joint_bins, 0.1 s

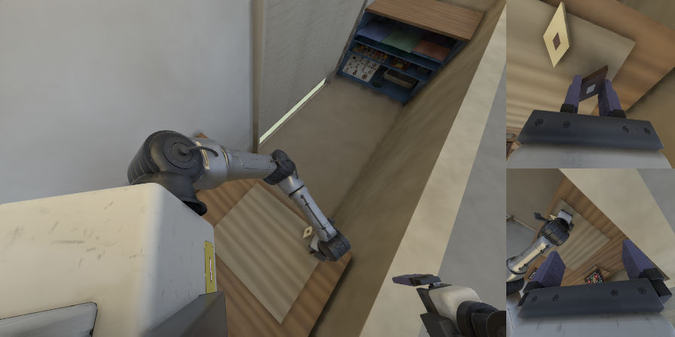R joints 84 29 -79 107 88 -99 78, 480 -81 1245, 0 0 -100, 0 -100 0, 94. L joints 44 20 -82 84 48 -77 -67, 446 55 875, 0 0 -100, 74 -68 0, 30. Torso joints 538. Base. Camera 170 63 1668, 8 46 -88, 99 -16 0

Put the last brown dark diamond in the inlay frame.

128 128 128 128 128 128 128 255 126 138 126 142 126 127 128 4 128 128 128 128
